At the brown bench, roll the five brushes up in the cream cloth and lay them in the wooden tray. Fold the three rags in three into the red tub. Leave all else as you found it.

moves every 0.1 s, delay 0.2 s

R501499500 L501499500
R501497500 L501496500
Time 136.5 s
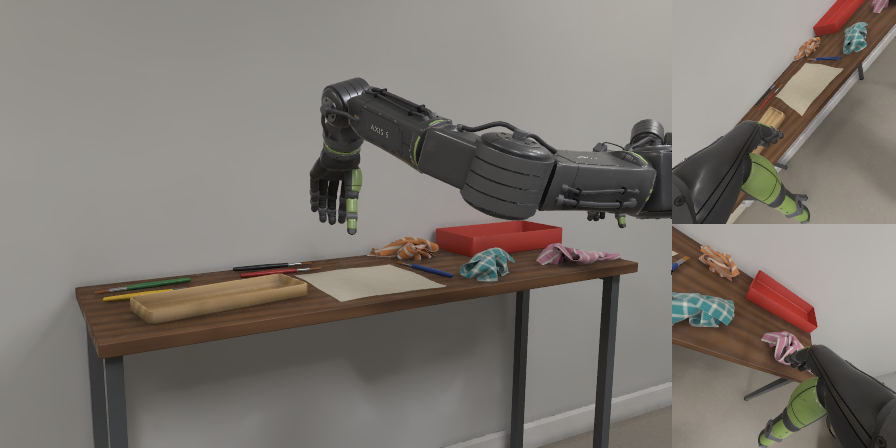C509 R667559620500600501483499599096t515488623i521606624m504606625r487607622l472604602e741535572 L507544514499600500517500401096t515512623i521394624m504394625r487393622l472396602e553517434

R501491500e499491500 L501490499e500492500
R501482499e499483500 L501482499e500482499
R501475500e499476500 L501475500e500476500
R501473499e499474501 L502472500e499475501
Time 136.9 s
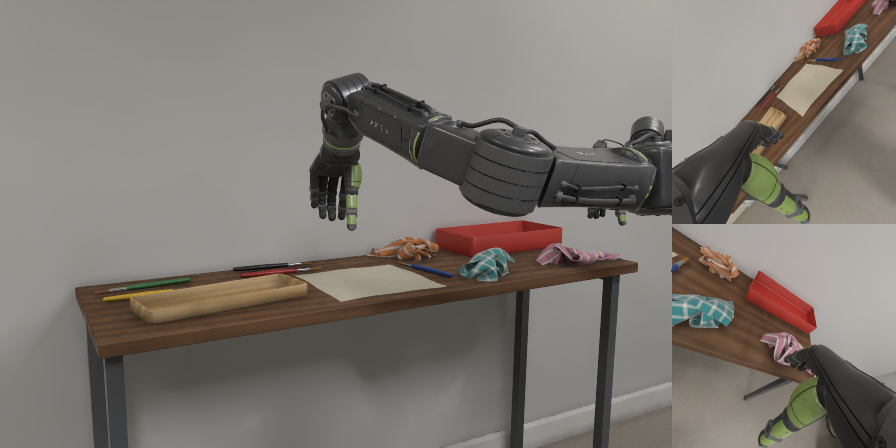C509 R667554620500600501483499599096t515488623i521606624m504606625r487607622l472604602e741531572 L507540514500600500517500401096t515512623i521394624m504394625r487393622l472396602e553513434

R501473500e499475501 L502472500e499478501
R501476500e499478500 L501476499e499480501
R501477499e499478500 L501477499e500479500
R501478499e500478500 L501477500e500477500
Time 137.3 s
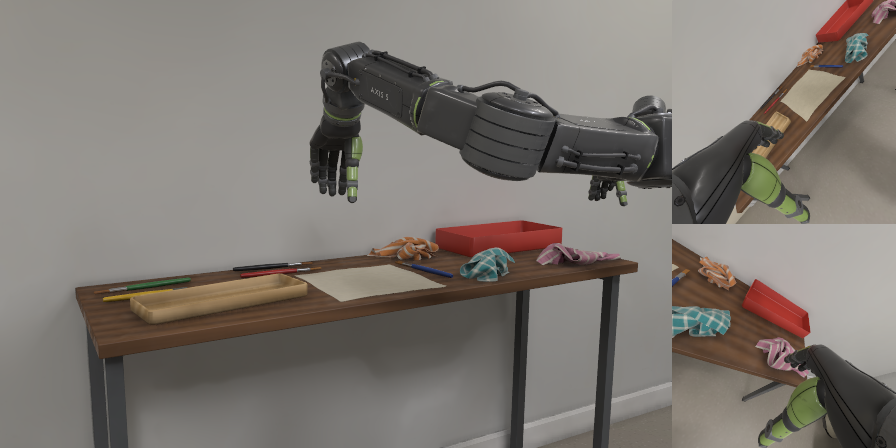C509 R667543620500600501483499599096t515488623i521606624m504606625r487607622l472604602e741521572 L507529514500600500517500401096t515512623i521394624m504394625r487393622l472396602e553504434

R502482500e500481500 L501480500e500478499
R502489500e500487499 L501488499e501484499
hold
hold
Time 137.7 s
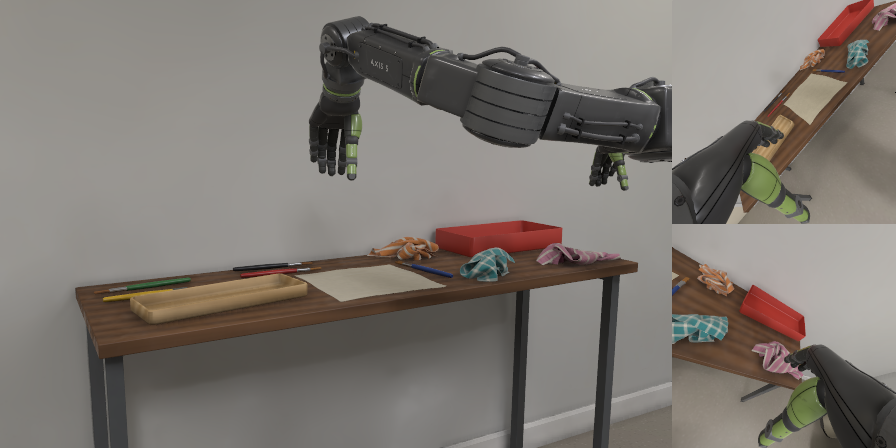C509 R667536620500600501483499599096t515488623i521606624m504606625r487607622l472604602e741512572 L507522514500600500517500401096t515512623i521394624m504394625r487393622l472396602e553495434

hold
hold
hold
hold
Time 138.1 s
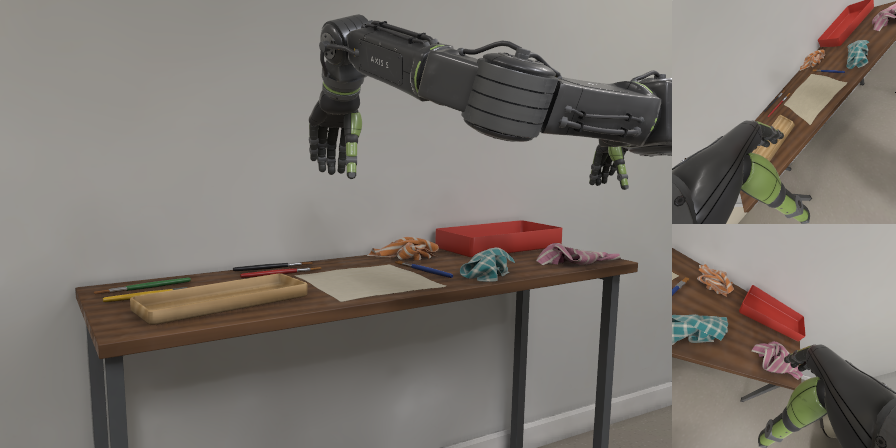C509 R667536620500600501483499599096t515488623i521606624m504606625r487607622l472604602e741513572 L507522514500600500517500401096t515512623i521394624m504394625r487393622l472396602e553495434

R500500498499500501500
R498502496498499502500
R497504494496499503500
R495505492494499505500e500502500
R493507489492499506500e500502500
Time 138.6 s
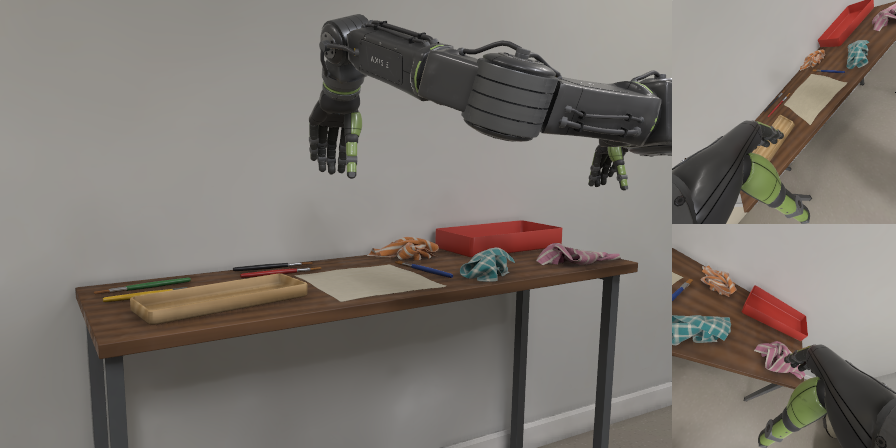C509 R665537619497600497482502598096t515488623i521606624m504606625r487607622l472604602e741514572 L507522514500600500517500401096t515512623i521394624m504394625r487393622l472396602e553495434

R492508486491499508500e502504499
R490509484489498509500e501505499
R489510482487498510500e503507498
R487509479485499512500e502509498
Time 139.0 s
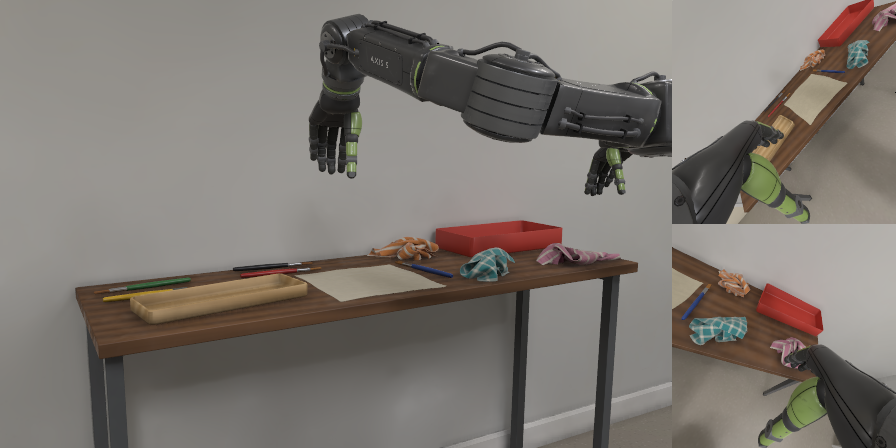C509 R661541613486598483479514597096t515488623i521606624m504606625r487607622l472604602e742515572 L507522514500600500517500401096t515512623i521394624m504394625r487393622l472396602e553495434

R485506476483499514500e502509498
R484505474481499515500e503511497
R484502473479500515500e502510497
R484498472477501516500e503509497
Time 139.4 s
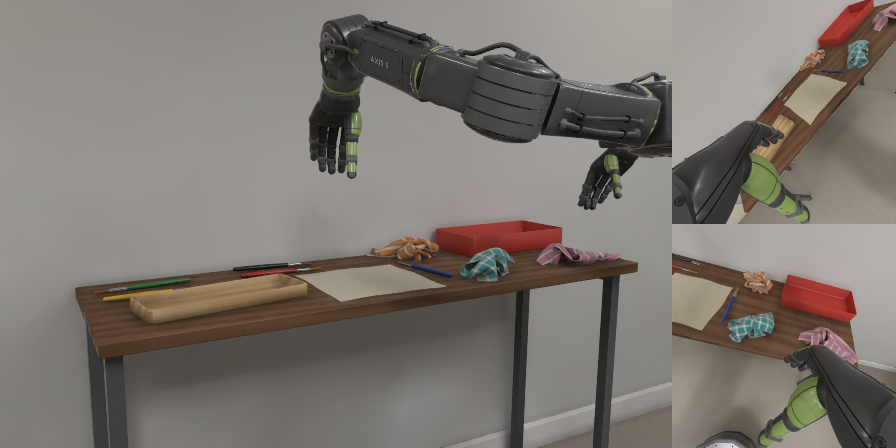C509 R653544602469586460473532591096t515488623i521606624m504606625r487607622l472604602e743519570 L507522514500600500517500401096t515512623i521394624m504394625r487393622l472396602e553495434

R484493473476502518500e504511496
R485489474474503519500e504514495
R486484476472504519500e504514495
R487479479470506519500e504513495
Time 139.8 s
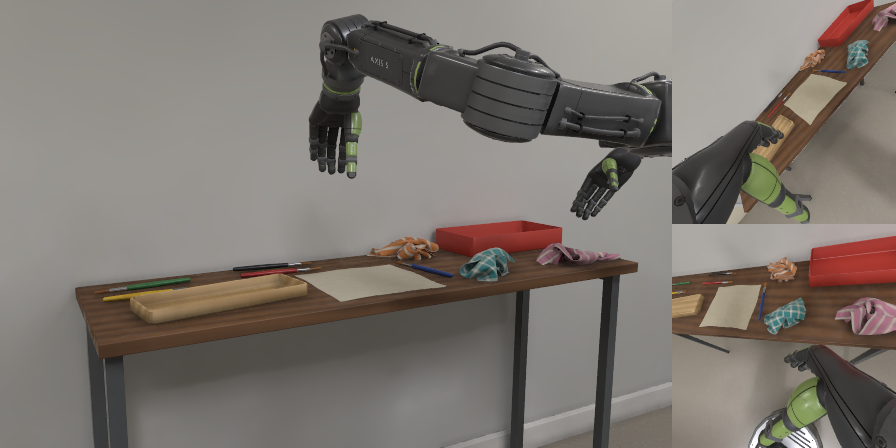C509 R645541590448556435463554575096t515488623i521606624m504606625r487607622l472604602e745524569 L507522514500600500517500401096t515512623i521394624m504394625r487393622l472396602e553495434

R489474483468507519500e505513494
R493470489467507520500e505514493
R497468497465508520500e505516492
R501466504463509519500e505515492
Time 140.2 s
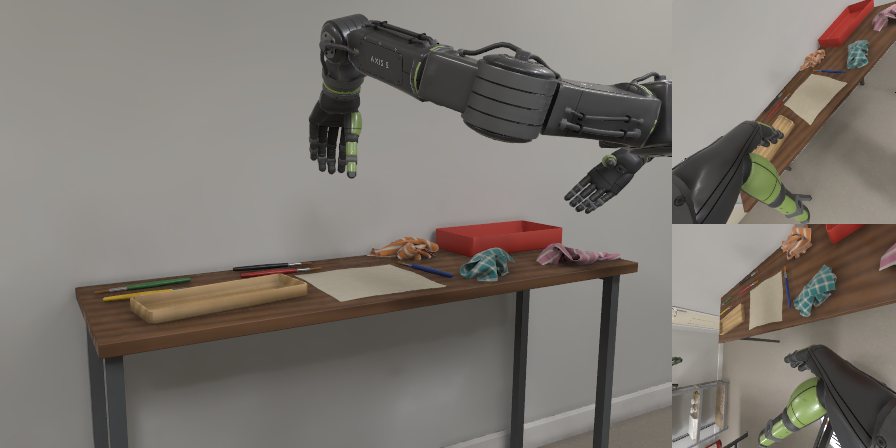C509 R639529582433504426450571549096t515488623i521606624m504606625r487607622l472604602e748530566 L507522514500600500517500401096t515512623i521394624m504394625r487393622l472396602e553495434

R504467512462509519500e505514492
R508468521461509519500e505513492
R510471529459510519500e504513492
R510475535459511518500e501514492
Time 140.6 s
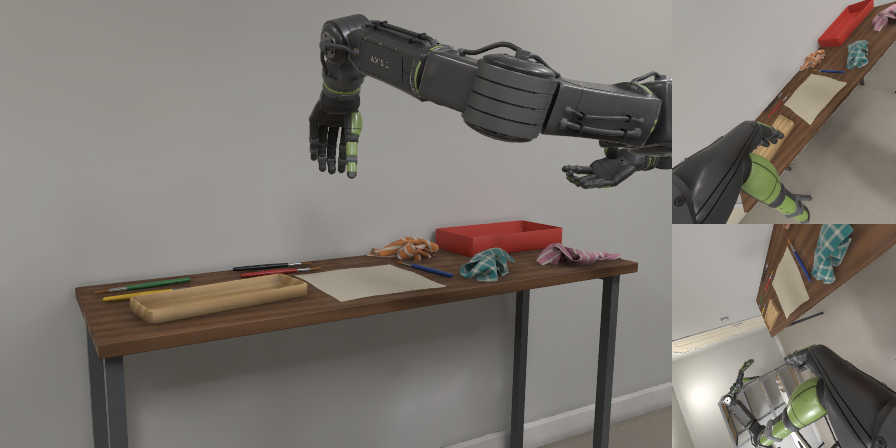C509 R640513588431448450433573515096t515488623i521606624m504606625r487607622l472604602e750536562 L507522514500600500517500401096t515512623i521394624m504394625r487393622l472396602e553495434

R507482541459512518500e496514493
R502490546458513517500e490513496
R496501548458513514500e486511497
R490515546457513510500e482511498
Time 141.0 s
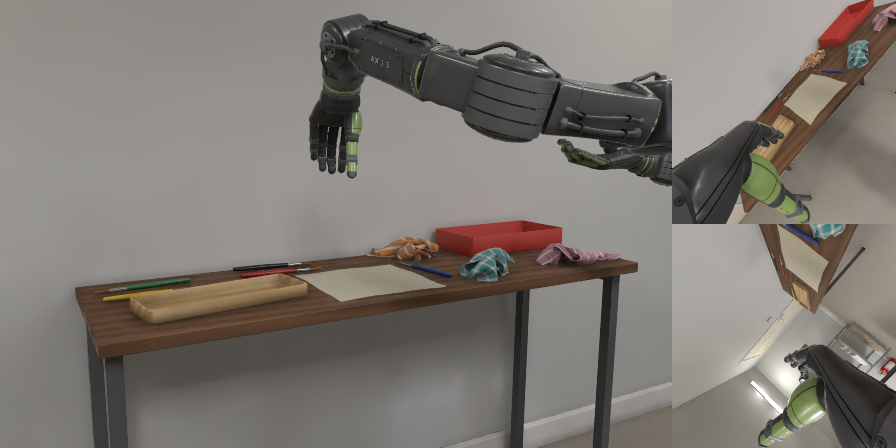C509 R643503608446416505416553488096t515488623i521606624m504606625r487607622l472604602e749542560 L507522514500600500517500401096t515512623i521394624m504394625r487393622l472396602e553495434

R486529542455512506500e481510498
R483543534454509502500e481510498
R481553524455507499500e481509498
R482560514455505497500
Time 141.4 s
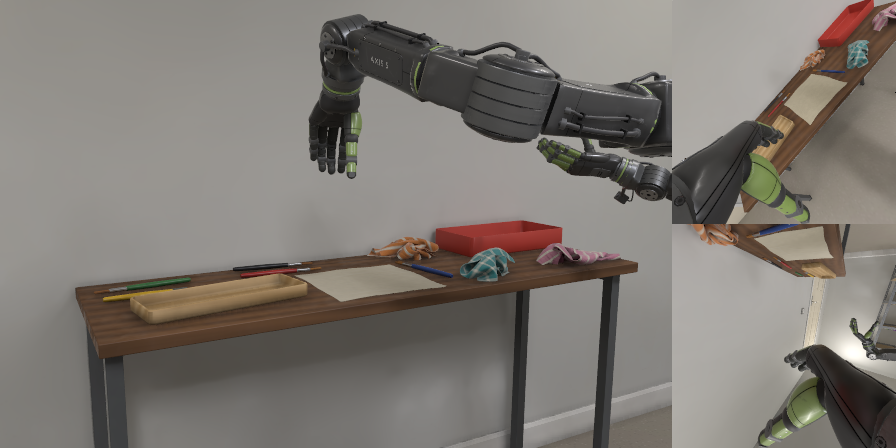C509 R638516629461435565408531476096t515488623i521606624m504606625r487607622l472604602e741546559 L507522514500600500517500401096t515512623i521394624m504394625r487393622l472396602e553495434

R488563505455503495500e489504498
R500561501456503492500e497499500
R517556501458503490500e507494503
R534548502459504490500e517489505
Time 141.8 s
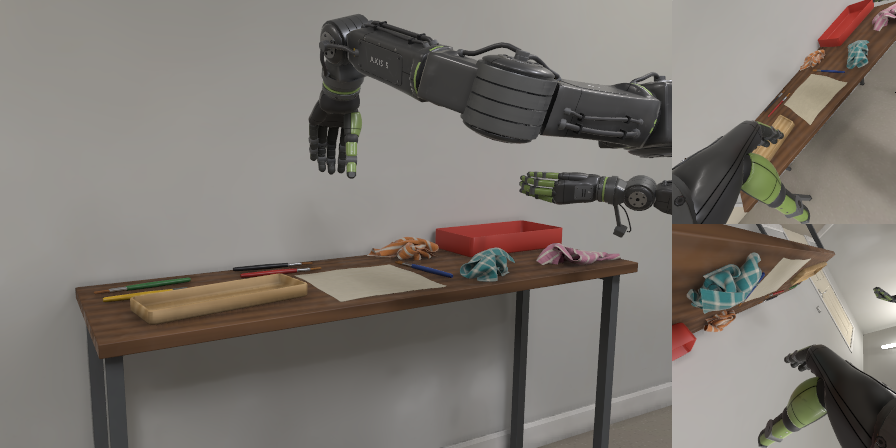C509 R634545635464493593408518465096t515488623i521606624m504606625r487607622l472604602e737548558 L507522514500600499517500401096t515512623i521394624m504394625r487393622l472396602e553495434

R547539500461506490500e524484506
R555528497464507490500
R557520493466507491500
R555513488468507492500
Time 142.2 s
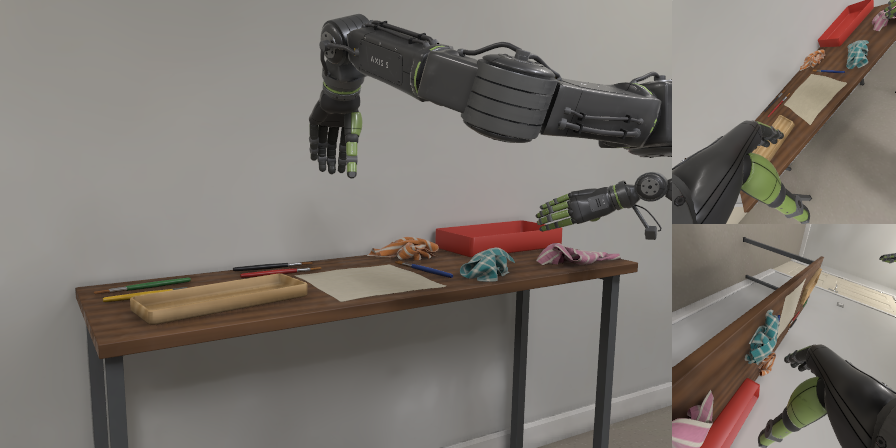C509 R652566634474550583407510465096t515488623i521606624m504606625r487607622l472604602e747542560 L507522514500600499517500401096t515512623i521394624m504394625r487393622l472396602e553495434

R552507483471506493500e526481501
R549501479473505493500e525480500
R545496477474505494500e522482499
R541493476476504495500e520484498
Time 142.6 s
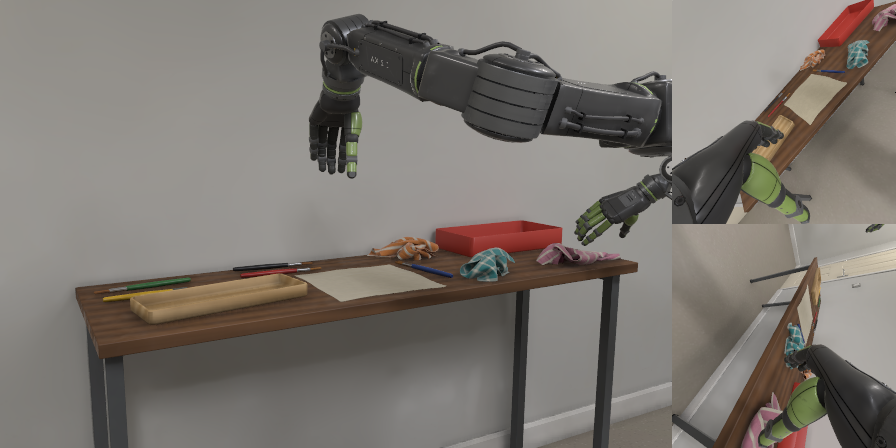C509 R675571626488583555405506470096t515488623i521606624m504606625r487607622l472604602e759534560 L507522514500600500517500401096t515512623i521394624m504394625r487393622l472396602e553495434

R537491477479503496500e518486497
R533489477481502496500e516487497
R529488479483502497500e513489497
R525488481485501497500e511490497
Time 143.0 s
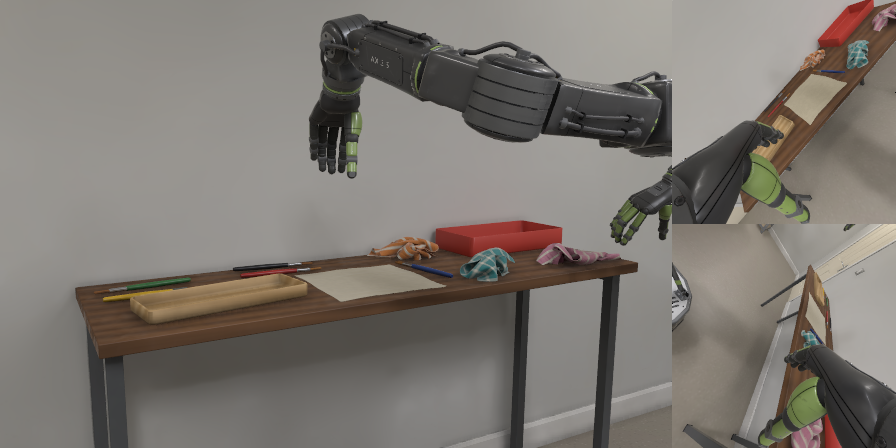C509 R691568614495597525404502473096t515488623i521606624m504606625r487607622l472604602e767528558 L507522514500600500517500401096t515512623i521394624m504394625r487393622l472396602e553495434

R522488483488501497500
R518490485490501498500
R515491488492500499500
R511493491494500499500
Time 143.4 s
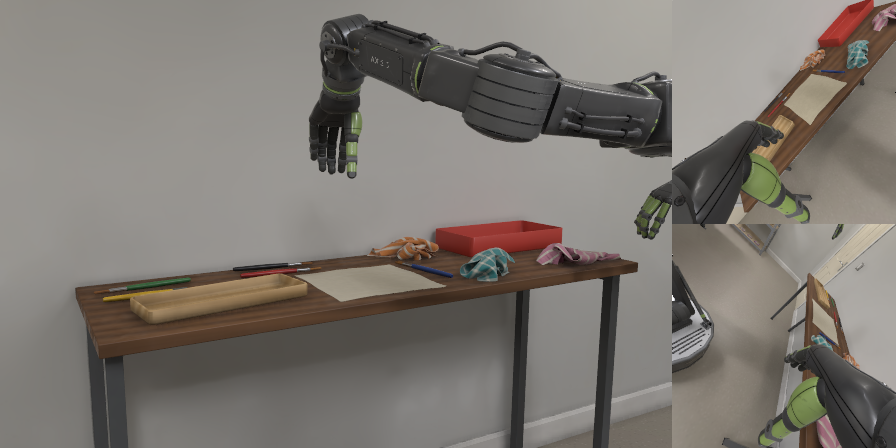C509 R701564606499600507403501474096t515488623i521606624m504606625r487607622l472604602e772525556 L507522514500600500517500401096t515512623i521394624m504394625r487393622l472396602e553495434

R507495495496500499500
R504497498
R502498499499500500500 L501499500
hold
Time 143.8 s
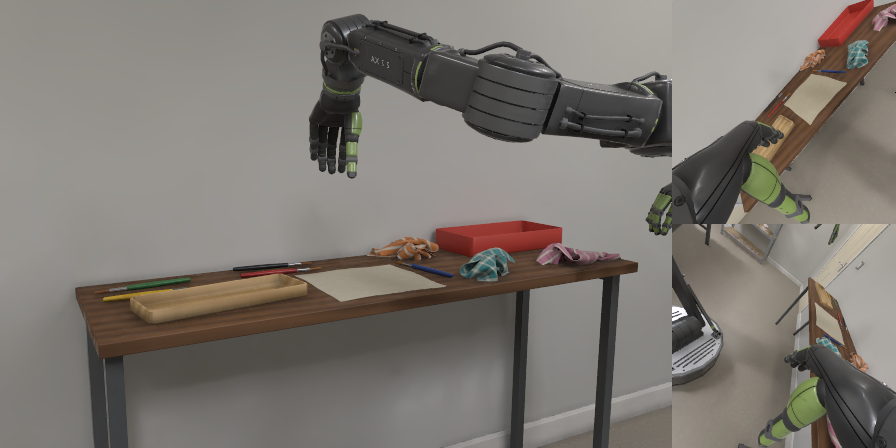C509 R704562603500600501403500474096t515488623i521606624m504606625r487607622l472604602e773524556 L507522514500600500517500401096t515512623i521394624m504394625r487393622l472396602e553495434

hold
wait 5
B501501501
B505506503
R501499500 B510513506
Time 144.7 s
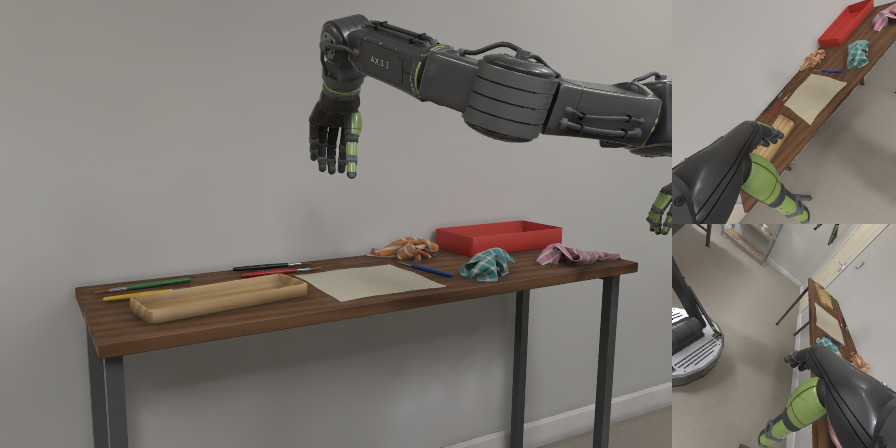C509 R704562603500600500403500474096t515488623i521606624m504606625r487607622l472604602e773524556 L507522514499600500517500401096t515512623i521394624m504394625r487393622l472396602e553495434

B516520509
B522526512
B527533515
B532538518
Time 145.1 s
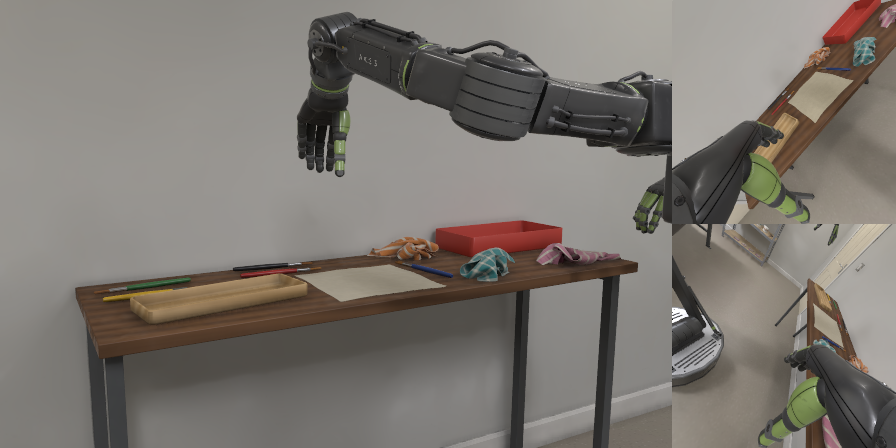C509 R693561608500600500404500471096t515488623i521606624m504606625r487607622l472604602e762524563 L498521514499600500519500402096t515512623i521394624m504394625r487393622l472396602e545495436

B535543521
B538547522
B540550523
B542553525
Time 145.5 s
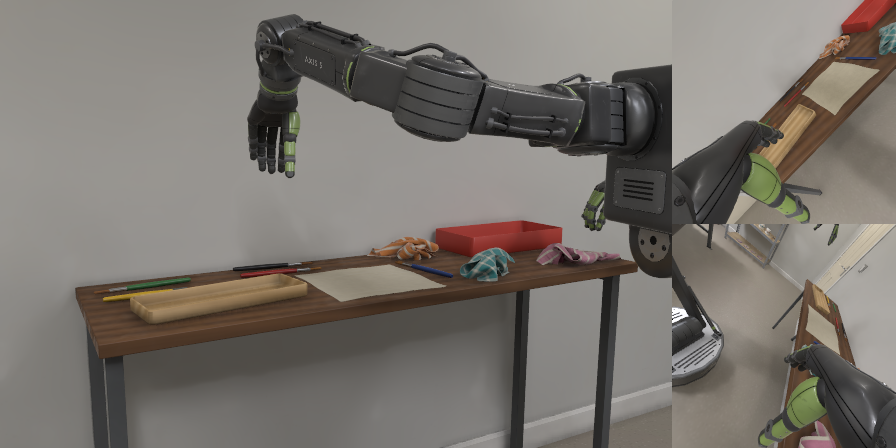C509 R664562621500600500406500466096t515488623i521606624m504606625r487607622l472604602e736524580 L475521516499600500525500403096t515512623i521394624m504394625r487393622l472396602e527495440

B543554526
B544555526
B544554525
B542552525
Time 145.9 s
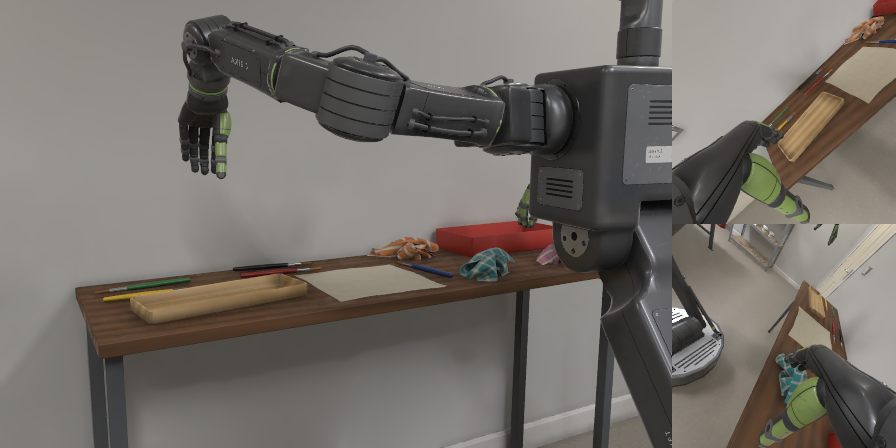C509 R626562634500600500409500459096t515488623i521606624m504606625r487607622l472604602e701524598 L446522514500600499532500405096t515512623i521394624m504394625r487393622l472396602e504495442

R502499499 B540550523
B538547522
B535542520
B530537518
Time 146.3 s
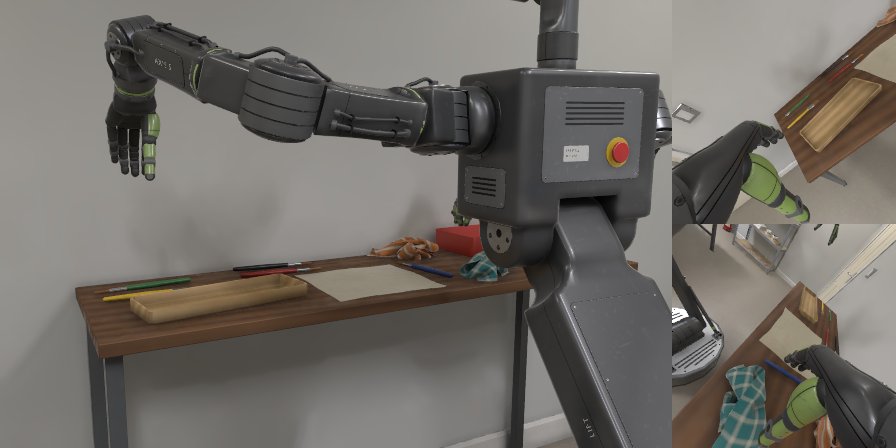C509 R590562643500600500412500452096t515488623i521606624m504606625r487607622l472604602e668524613 L418522511500600499539500408096t515512623i521394624m504394625r487393622l472396602e482495444

B526532515
B521526512
B516519509
B510512506
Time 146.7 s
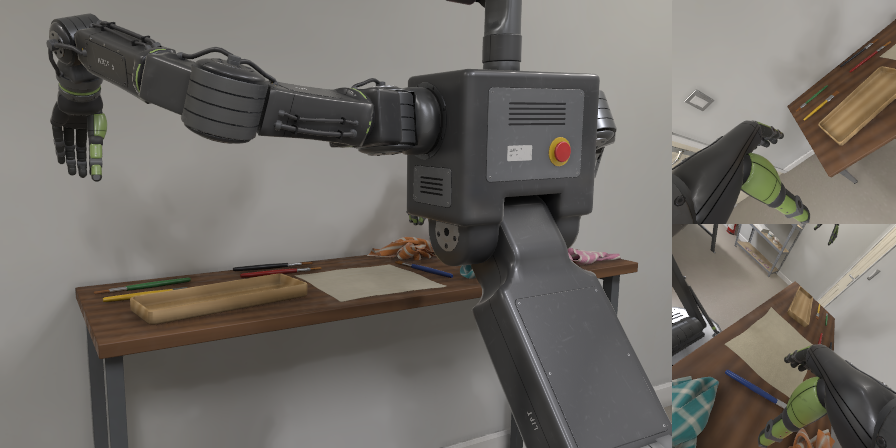C509 R566562648500600500415500448096t515488623i521606624m504606625r487607622l472604602e646524622 L401522508500600499543500410096t515512623i521394624m504394625r487393622l472396602e468495443

hold
hold
hold
hold
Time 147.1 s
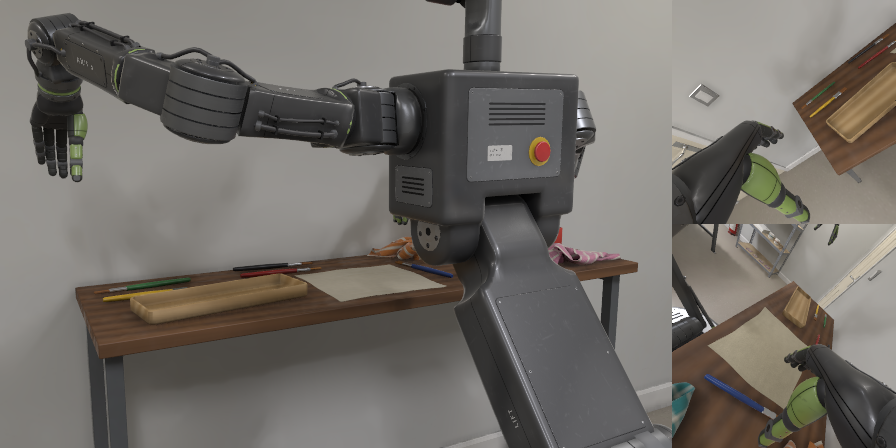C509 R561561649500600500415500447096t515488623i521606624m504606625r487607622l472604602e641524623 L397522507500600499544500410096t515512623i521394624m504394625r487393622l472396602e465495443

hold
hold
hold
hold
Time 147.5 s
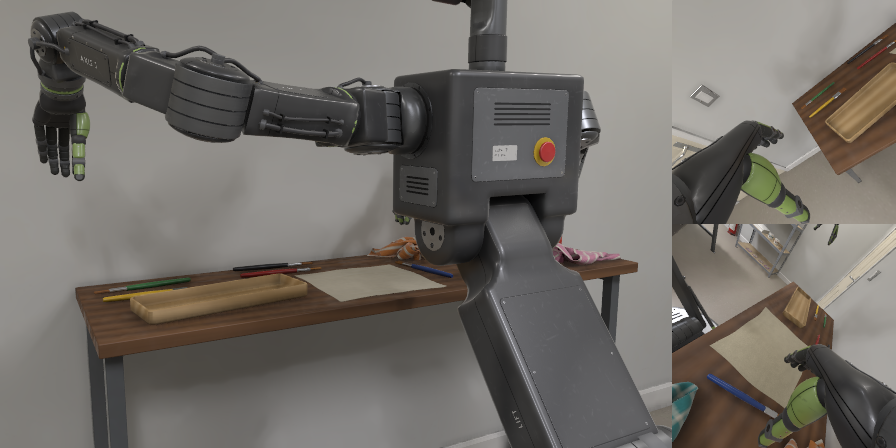C509 R561561649500600500415500447096t515488623i521606624m504606625r487607622l472604602e640524623 L397522507500600499544500410096t515512623i521394624m504394625r487393622l472396602e464495443

hold
hold
hold
Rr500499500
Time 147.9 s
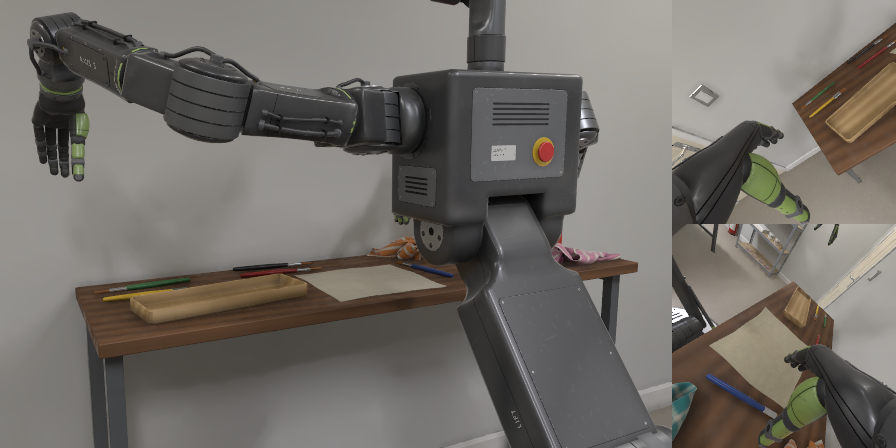C509 R561561649500600500415500447096t515488623i521606624m504606625r487607622l472604602e640524623 L398522507500600499544500410096t515512623i521394624m504394625r487393622l472396602e464495443

Ri501500500m501500500r500482501l500495503
Ri502500500r501452490l503467506
Rm502500500r502437461l507440489
Ri502500500r502456449l507442460
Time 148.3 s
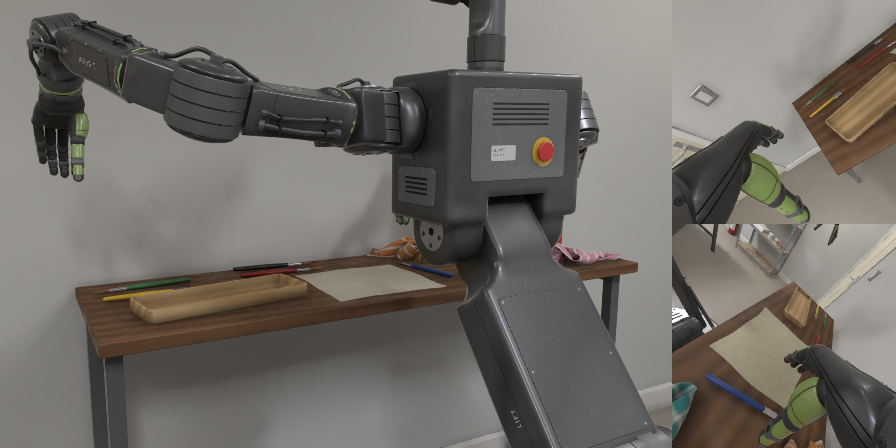C509 R561561649500600500415500447096t515488623i522605624m505606625r488585622l472595607e640524623 L397522507500600499544500410096t515512623i521394624m504394625r487393622l472396602e464495443

Rr501482459l502470454
Rr501497483l501494469
Rr501499496l501501491
Rr500500498l501500498
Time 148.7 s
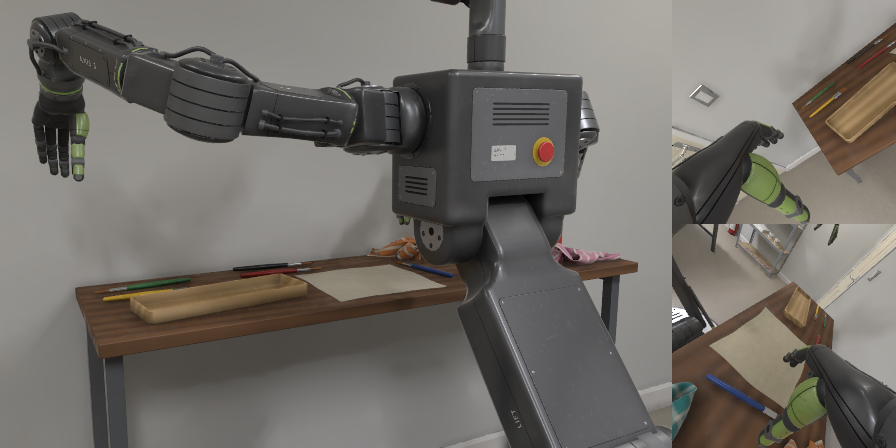C509 R561561649500600500415500447096t515488623i524605624m506606625r490540571l478539564e640524623 L397522507500600499544500410096t515512623i521394624m504394625r487393622l472396602e464495443

Rr500501496l500500498 Lr500501500
Rl500500498 Li501500500m501500500r500518501l500505503
Rr500500498 Li502500500r501547490l503533506
Rr500500499l500500499 Lm502500500r502563461l507560489
Li502500500r502545449l507558460
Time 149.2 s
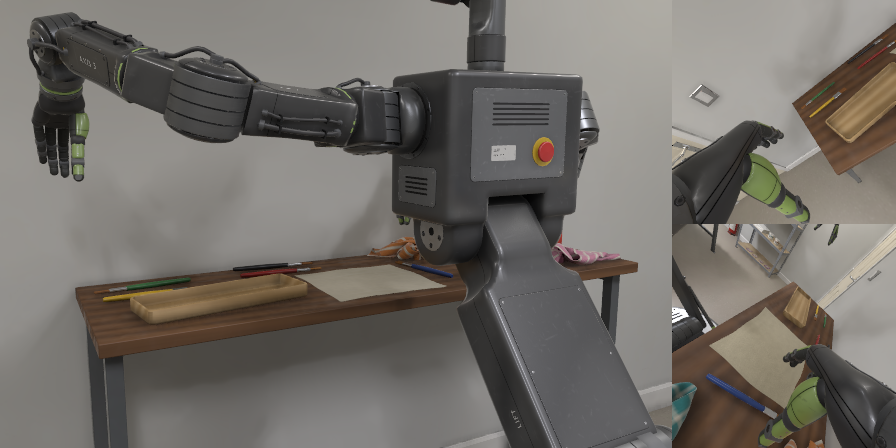C509 R561561649500600500415500447096t515488623i524605624m506606625r490540567l479539560e640524623 L397522507500600499544500410096t515512623i522395624m504394625r487404623l472399604e464495443

Lr501518457l502530454
Lr501502480l501506469
Ll501499491
Rt500504501i500494501m500495500 L501499501t500496501i500506501m500505500r500500497l501500496
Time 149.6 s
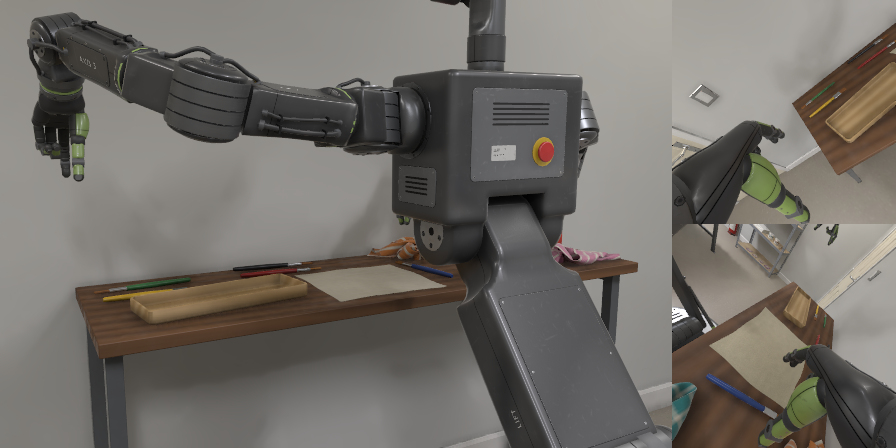C509 R561561649500600500415500447096t515488623i524605624m506606625r490540566l478539560e640524623 L397522507500600499544500410096t515512623i524395624m506394625r489459570l478462566e464495443

R501500500t500512501i500485501m500488500 L501501504t500488501i500515501m500512500
R501502500t500511501i500486501m500488500 L502504509t500489501i500514501m500512500r500500499
R501504500t500513500i500489500m500488500 L502508515t500487500i500511500m500512500
R501505500t500512500i500489500m500488500 L502510520500499500500t500488500i500511500m500512500
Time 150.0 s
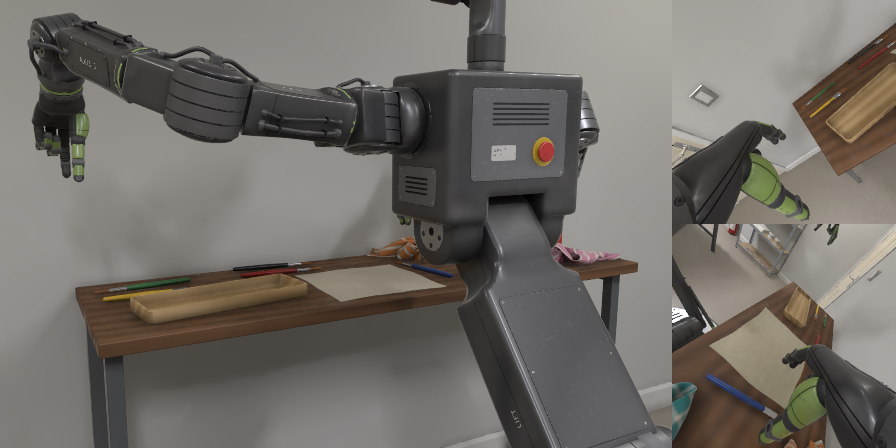C509 R561562649500600500415500447086t515496624i524594626m506598625r490540566l478539560e640524623 L397522508500600499544500410085t515504624i524406626m506402625r490460566l479461560e464495444

R501507500t500513500i500489500m500488500 L502514525t500487500i500511500m500512500
R501508500t500513500i500489500m500488500 L502517529500499500500t500487500i500511500m500512500
R501509499t500511500i500488500m500488500 L503519533t500489500i500512500m500512500
R501510500t500510500i500493500m500488500 L503520535500499501500t500490500i500505500m500512500
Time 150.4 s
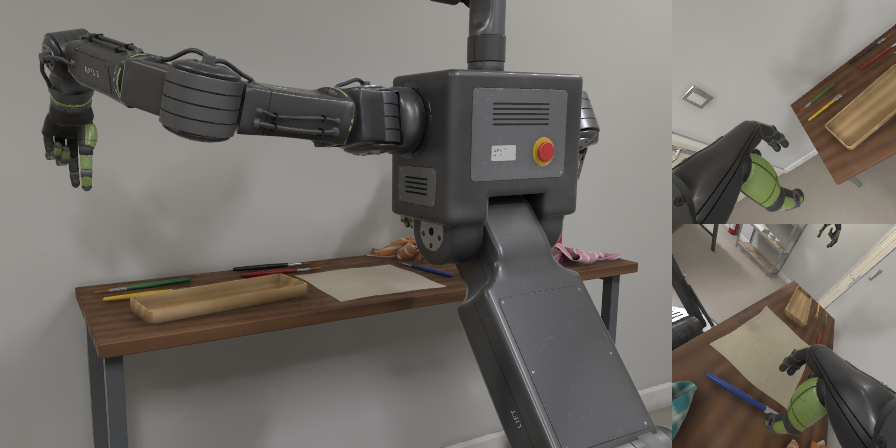C509 R561564649500600500415500447057t515510624i524581626m506584625r490540566l478539560e640525623 L398528517500600499545499411056t515490624i524419626m506417625r490460566l479461560e461495447

R501510500t500508500i500494500m500495500 L503520537500498501500t500492500i500506500m500505500
R502510500t500502500i500497500m500495500 L503521537t500498500i500504500m500505500
R502510499t500503500 L503521537501499500500t500497500
R501510499t500505499i499496499m500496499 L503521536501499500500t500495499i499504499m500504499
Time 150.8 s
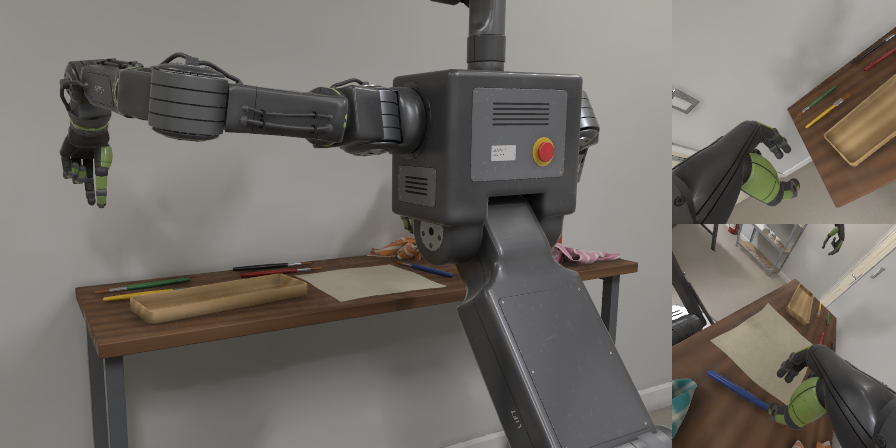C509 R561569649500600500415500447034t515522624i524571626m506572625r490540566l478539560e640527622 L399537533500600499547499412034t515478624i524428626m506428625r490460566l479461560e454496454

R501509500t500502500i500499500m500499500 L503520536500499500500t500498500i500500499m500501500
R502509500 L503520536500498500500i500499500
R502510499 L503521536
R502510499 L503520536500499501500
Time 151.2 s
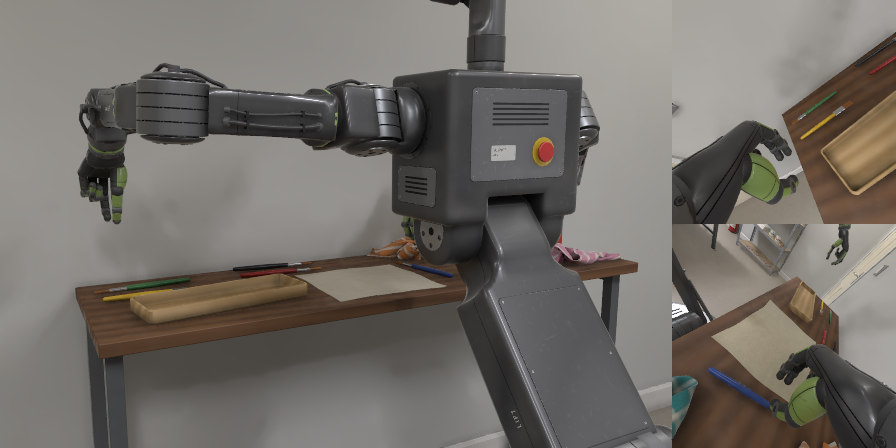C509 R561573649500600500415500447028t515525624i523568625m506569625r490540566l478539560e640529622 L400547549500600499548499412028t515475624i523432625m506431625r490460566l479461560e447498464

R501509500 L503520536500499501500
R501509500 L503521536
R501510499 L503522535501498500500
R501510499 L503523534
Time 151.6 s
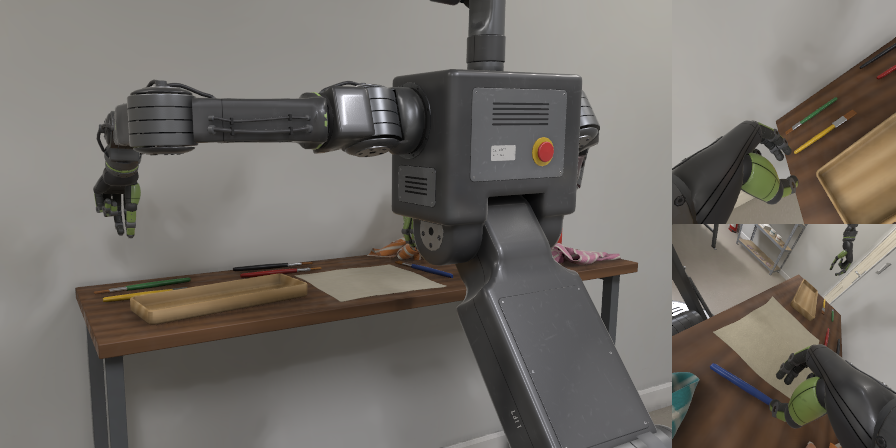C509 R561578649500600500415500447030t515524624i524569626m506569625r490540566l478539560e640531621 L401557565500600499549499413030t515476624i524430626m506431625r490460566l479461560e442503476

R501509499 L502526530
R501509499 L502529527500499501500e495511527
R501509499 L502530523e496511527
R501508499 L501528521e498512524
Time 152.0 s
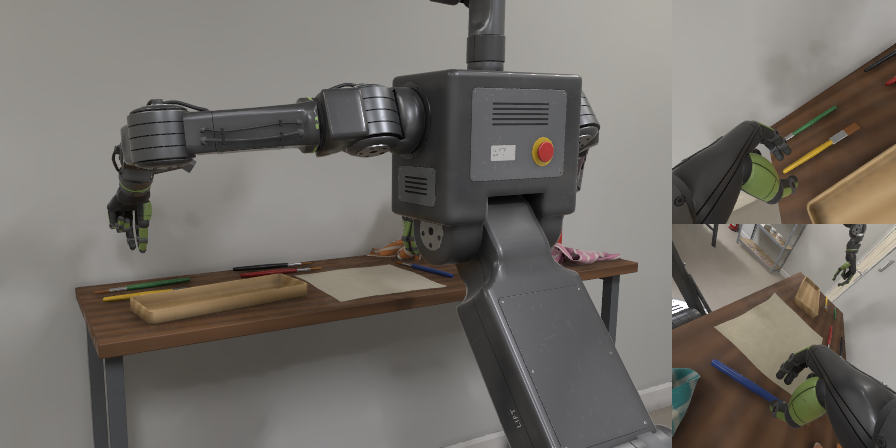C509 R561583649500600500415500447030t515524624i524569626m506569625r490540566l478539560e639532620 L402569579501600500551499414030t515476624i524430626m506431625r490460566l479461560e439508489

R502507500 L501526517e499512522
R502506500 L501521514
R501503500 L501515511
R501502499 L502511507
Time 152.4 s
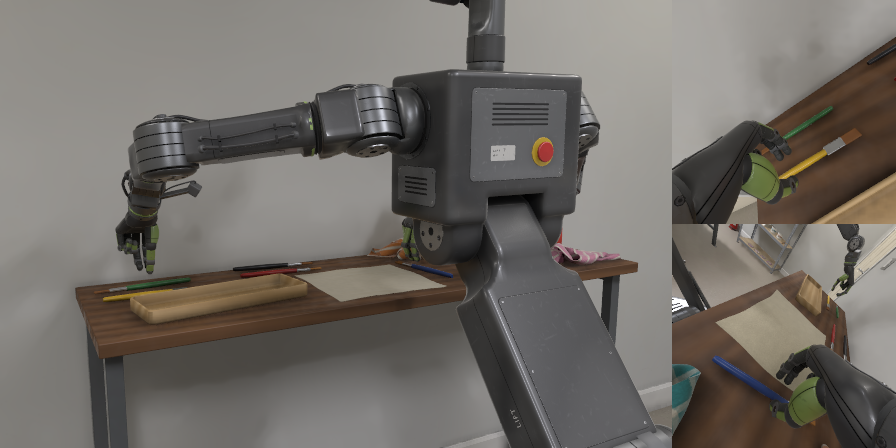C509 R561587649500600500415500447030t515524624i524569626m506569625r490540566l478539560e639534620 L402581588500600500551500414030t515476624i524430626m506431625r490460566l479461560e438513498

R501501499 L502505504
hold
hold
hold
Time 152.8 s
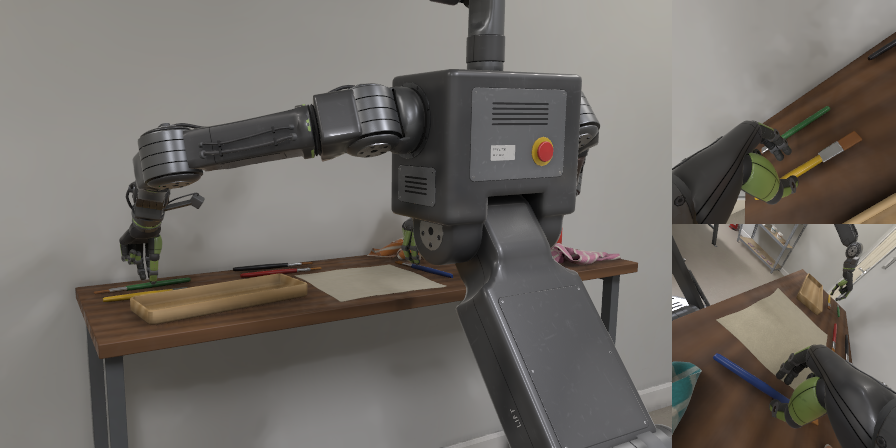C509 R561588649500600500415500447030t515524624i524569626m506569625r490540566l478539560e639534620 L402585591500600500551500414030t515476624i524430626m506431625r490460566l479461560e438515501

hold
L501498499
L501497499
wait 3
R501500500
R501503500
R501505499
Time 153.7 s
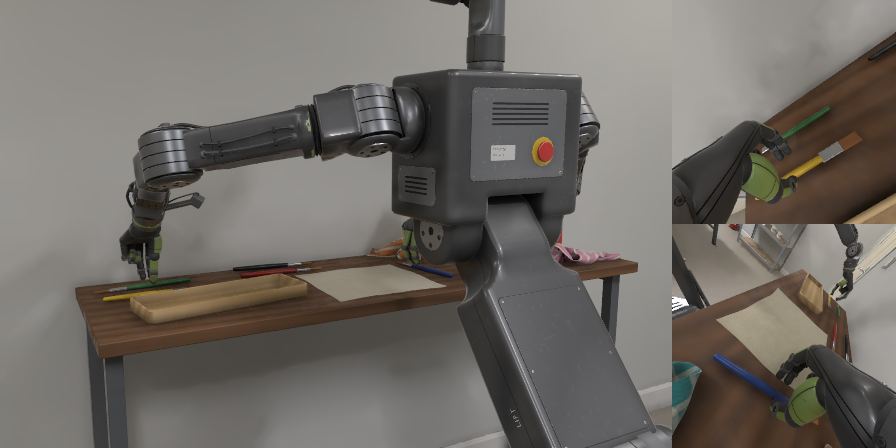C509 R561588649500600500415500447030t515524624i524569626m506569625r490540566l478539560e639534620 L402585591500600500551500414030t515476624i524430626m506431625r490460566l479461560e438515501

R501505499
R501505499
R501505499
R501504500
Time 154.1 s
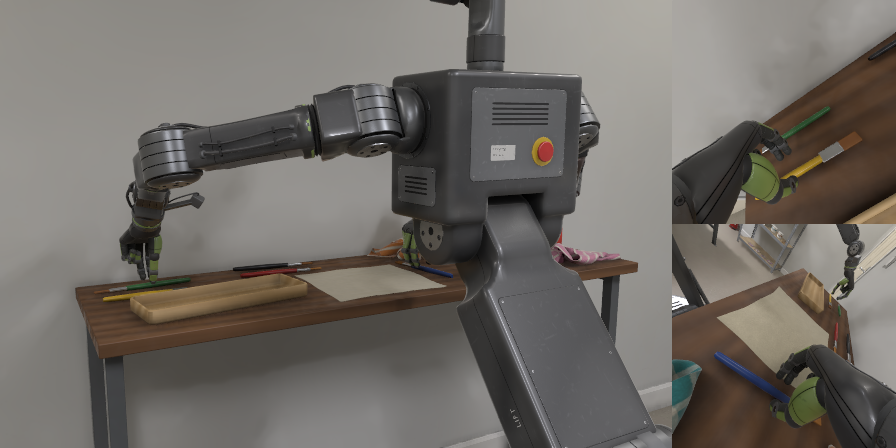C509 R561590649500600500415500447030t515524624i524569626m506569625r490540566l478539560e639535619 L402585591500600500551500414030t515476624i524430626m506431625r490460566l479461560e438515501

R502504500
R502505499
R501505499
R501499499
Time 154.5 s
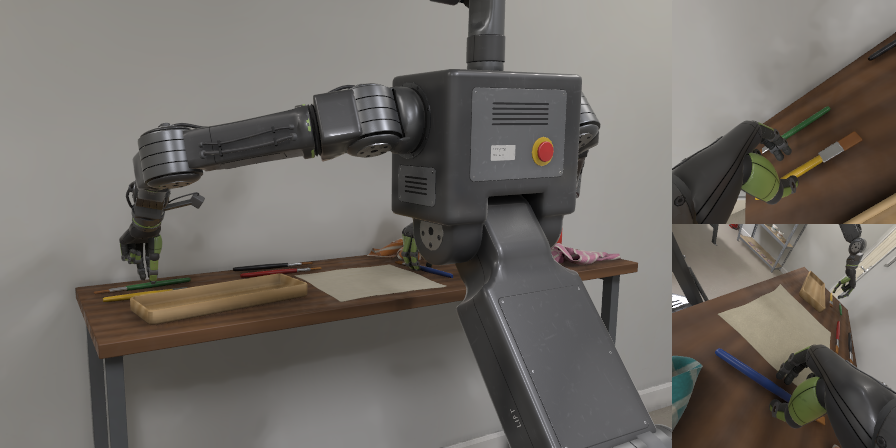C509 R561592649500600500415500447030t515524624i524569626m506569625r490540566l478539560e638536619 L402585591500600500551500414030t515476624i524430626m506431625r490460566l479461560e438515501

Rt500501500i500501500
hold
hold
hold
